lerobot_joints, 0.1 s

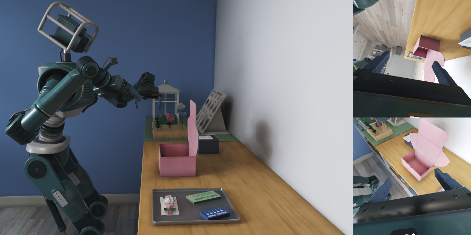R joints -26 62 67 122 -66 88 -42, 335 -380 324, 56 57 -60, 80 -55 23, 110. L joints 51 43 -36 114 -81 81 -31, 417 85 236, 0 -75 -66, 100 2 -3, 110. Torso joints 385. Base. Camera 417 -1581 473, 9 98 -18, 100 -9 1
{"right_j1.pos": -25.6, "right_j2.pos": 61.9, "right_j3.pos": 66.5, "right_j4.pos": 122.0, "right_j5.pos": -65.9, "right_j6.pos": 87.8, "right_j7.pos": -42.2, "right_grip.pos": 100, "left_j1.pos": 50.6, "left_j2.pos": 43.2, "left_j3.pos": -36.5, "left_j4.pos": 113.5, "left_j5.pos": -80.8, "left_j6.pos": 80.8, "left_j7.pos": -30.6, "left_grip.pos": 100, "t1.pos": 385.2, "forward.pos": 0.0, "left.pos": 0.0, "turn_left.pos": 0.0}

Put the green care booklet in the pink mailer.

{"right_j1.pos": -25.6, "right_j2.pos": 61.9, "right_j3.pos": 66.6, "right_j4.pos": 121.9, "right_j5.pos": -65.9, "right_j6.pos": 87.8, "right_j7.pos": -42.3, "right_grip.pos": 100, "left_j1.pos": 50.6, "left_j2.pos": 43.2, "left_j3.pos": -36.5, "left_j4.pos": 113.6, "left_j5.pos": -80.8, "left_j6.pos": 80.8, "left_j7.pos": -30.6, "left_grip.pos": 100, "t1.pos": 385.2, "forward.pos": 1.1, "left.pos": -11.6, "turn_left.pos": 0.0}
